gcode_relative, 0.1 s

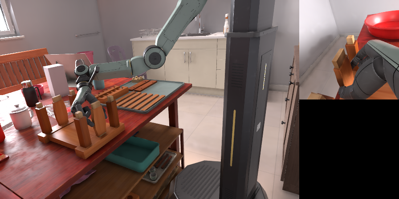R 285 513 108, -71 -13 -69, -19 98 0, 33, tips 18 21 148, 19 92 150, 8 54 76, -13 52 67. Base. Camera -407 902 469, 65 -66 -36, -73 -68 -9

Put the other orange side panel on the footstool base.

G91 G1 X0.0 Y0.0 Z-1.5 A0.0 B0.0 C0.0 S17.7
